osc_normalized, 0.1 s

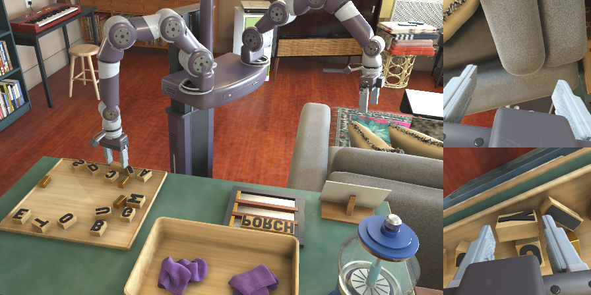R -86 -477 50, 0 1 -100, 96 29 0, 60. L 568 234 258, 16 0 -99, 0 -100 0, 94. Base. Camera 974 -1157 895, -53 66 -54, 77 64 3

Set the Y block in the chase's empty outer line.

[0.000, 0.002, -0.003, -0.006, 0.002, 0.000, 0.16, 0.000, 0.000, 0.000, 0.000, 0.000, 0.000, -1.00, 0.000, 0.000, 0.000]
